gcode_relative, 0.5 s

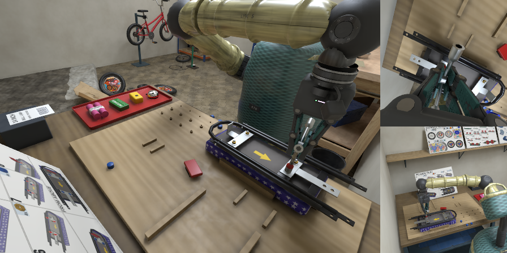R 573 332 152, -1 0 -100, 24 -97 0, 11. Camera 978 428 415, -55 -62 -56, -77 64 5

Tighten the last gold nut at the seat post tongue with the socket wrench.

G91 G1 X0.4 Y-0.3 Z0.0 A0.0 B-0.3 C-58.5 S9.0
